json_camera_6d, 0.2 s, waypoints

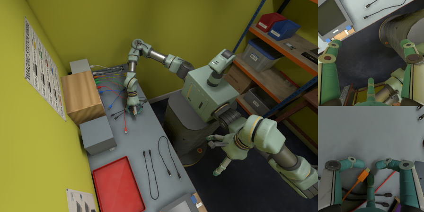R -167 66 1035, 6 91 41, -71 33 -62, 31, tips 0 -25 133, 17 10 133, -23 13 133. L 262 203 605, -9 56 82, -49 -74 45, 142, tips 0 82 147, 71 -41 147, -71 -41 147. Base. Camera 1714, 9 -56 -82
{"right": {"position": [-0.167, 0.066, 1.035], "rotation": [0.703, 0.250, -0.666, -0.709, 0.327, -0.625], "gripper": 0.031, "thumb": [0.000, -0.025, 0.133], "index": [0.017, 0.010, 0.133], "middle": [-0.023, 0.013, 0.133]}, "left": {"position": [0.262, 0.203, 0.605], "rotation": [-0.865, 0.367, -0.343, -0.495, -0.741, 0.454], "gripper": 0.142, "thumb": [0.000, 0.082, 0.147], "index": [0.071, -0.041, 0.147], "middle": [-0.071, -0.041, 0.147]}, "base": [0.000, 0.000, 0.000]}

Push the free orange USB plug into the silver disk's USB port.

{"right": {"position": [-0.169, 0.035, 1.021], "rotation": [0.703, 0.246, -0.667, -0.709, 0.322, -0.628], "gripper": 0.026, "thumb": [0.000, -0.021, 0.133], "index": [0.018, 0.010, 0.133], "middle": [-0.019, 0.011, 0.133]}, "left": {"position": [0.262, 0.203, 0.605], "rotation": [-0.864, 0.367, -0.344, -0.495, -0.740, 0.455], "gripper": 0.142, "thumb": [0.000, 0.082, 0.147], "index": [0.071, -0.041, 0.147], "middle": [-0.071, -0.041, 0.147]}, "base": [0.000, 0.000, 0.000]}
